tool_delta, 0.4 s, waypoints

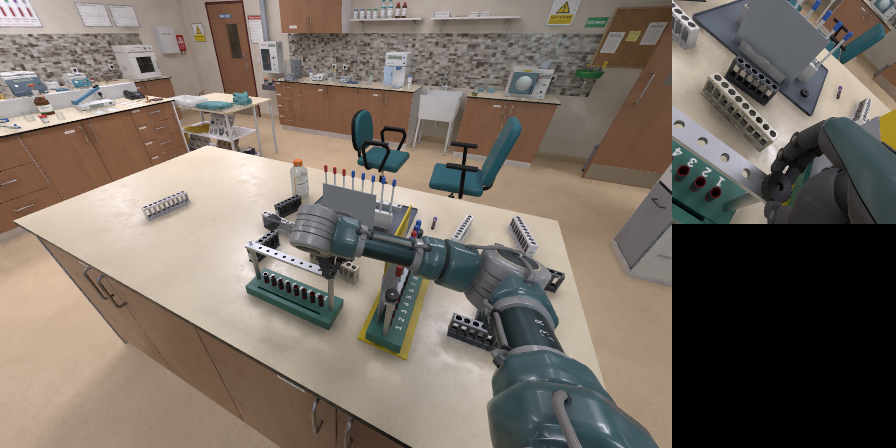R -12 468 467, -1 100 0, 40 0 92, 22, tips 14 27 124, 24 65 125, 6 63 124, -10 43 56, -22 42 51. Base. Head -29 35. Camera 656, 0 58 81, 100 0 0

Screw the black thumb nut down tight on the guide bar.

R500500499500500427517t501492500i500508500m500512501r500498504l501497502 B500500500 E501499
